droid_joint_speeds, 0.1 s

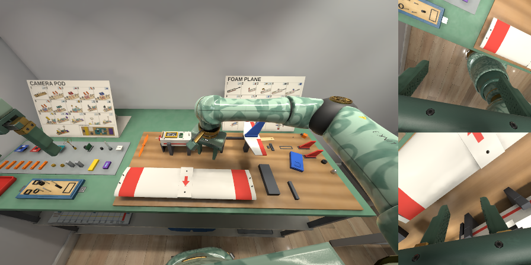R joints 88 27 -91 104 115 -105 -37, 443 -83 133, -1 0 -100, 54 84 0, 50. L joints 138 74 -109 122 154 -126 93, 365 342 330, 0 0 -100, 0 -100 0, 110. Torso joints 328. Base. Head -8 46. Camera 150 -11 565, 69 -10 -72, -14 -99 0

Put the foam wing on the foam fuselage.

[-0.21, -0.50, 0.00, -0.23, -0.19, -0.03, -0.67, 0.55, 0.00, -0.01, 0.00, 0.00, 0.00, 0.00, 0.01, 0.00, 0.000, 0.000, 0.000, 0.00, 0.00, 0.00]
